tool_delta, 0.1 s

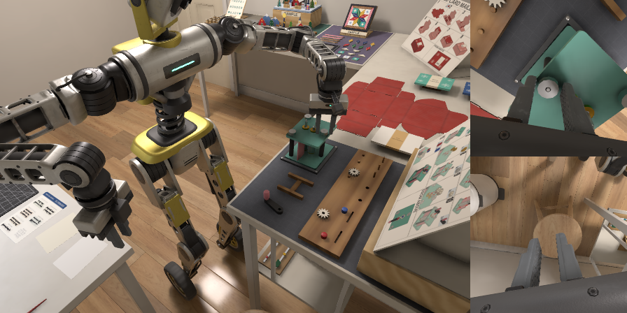R -284 521 370, 0 100 0, 26 0 97, 20. L 246 590 800, 0 100 0, -98 0 19, 31. Base. Camera 715, -5 65 76, 100 8 0

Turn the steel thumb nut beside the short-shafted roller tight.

R500500500 L500500500500500546469 B500500500
